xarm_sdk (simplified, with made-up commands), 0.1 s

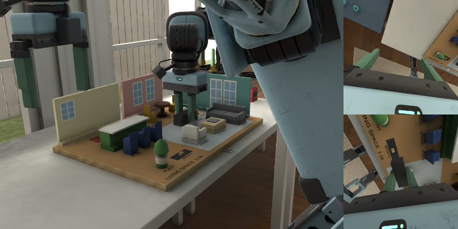R 329 -29 111, 0 -1 -100, 97 -23 0, 27. L 385 377 269, 0 1 -100, 0 -100 -1, 110. Base. Camera -3 797 393, 39 -87 -30, -91 -40 -3
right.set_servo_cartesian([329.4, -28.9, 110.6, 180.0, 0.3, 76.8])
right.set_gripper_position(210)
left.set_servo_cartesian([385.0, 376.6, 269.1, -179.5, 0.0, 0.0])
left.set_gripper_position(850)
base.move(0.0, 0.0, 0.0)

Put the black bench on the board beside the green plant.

right.set_servo_cartesian([324.6, 2.4, 77.9, 179.7, 0.1, 77.4])
right.set_gripper_position(135)
left.set_servo_cartesian([385.0, 376.5, 269.1, -179.6, 0.0, 0.0])
base.move(0.0, -0.1, 0.0)
